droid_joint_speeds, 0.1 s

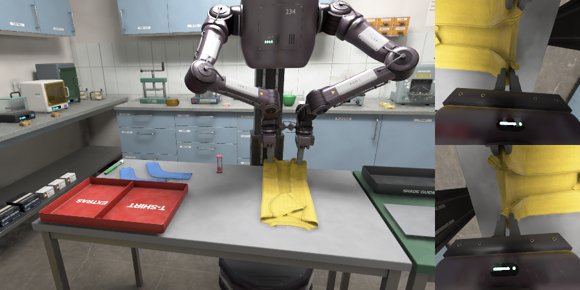R joints 50 16 -118 108 -58 -49 94, 157 -20 76, 1 5 -100, 99 -14 0, 7. L joints 51 36 -118 115 -47 -48 58, 176 100 76, 0 -6 -100, -99 14 0, 8. Torso joints 931. Base. Camera 1246 -194 509, -95 -4 -32, -4 100 -2

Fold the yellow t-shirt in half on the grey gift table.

[0.14, 0.06, 0.16, 0.15, -0.26, 0.12, 0.15, 0.94, 0.13, 0.02, 0.19, 0.11, -0.37, 0.12, 0.23, 0.94, 0.003, 0.000, 0.000, 0.00]
